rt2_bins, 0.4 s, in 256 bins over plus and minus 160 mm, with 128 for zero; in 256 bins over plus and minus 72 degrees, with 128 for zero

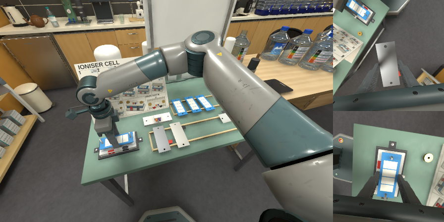R 467 171 850, 0 0 -100, 99 14 0, 55. L 521 482 1118, 0 0 -100, -80 60 0, 55. Base. Camera 136 -7 1335, 70 -9 -71, -13 -99 0

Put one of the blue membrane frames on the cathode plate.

0 128 128 121 128 128 128 167 128 128 128 128 128 128 168 128 128 128
